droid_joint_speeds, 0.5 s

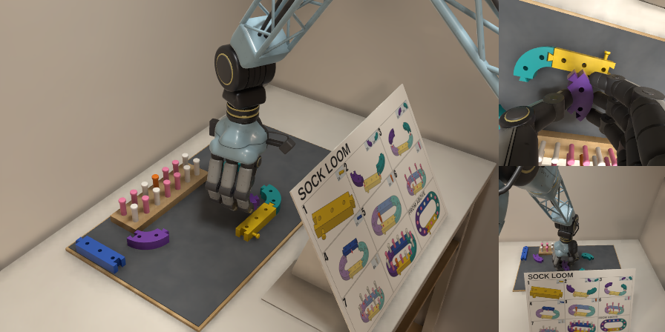R joints 21 51 1 92 3 38 -123, 740 -238 74, -1 5 -100, -18 98 5, 25, tips 0 -23 175, 30 18 177, 0 24 179, -30 18 177. Torso joints 554. Base. Camera 205 522 823, 45 -67 -59, -82 -57 2

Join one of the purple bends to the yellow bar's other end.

[0.00, -0.04, 0.22, 0.20, -0.34, -0.09, -0.58, 0.94, 0.000, 0.000, 0.000, 0.000, 0.000, 0.000, 0.000, 0.000, 0.000, 0.000, 0.000, 0.000, 0.000, 0.000, 0.000, 0.000]
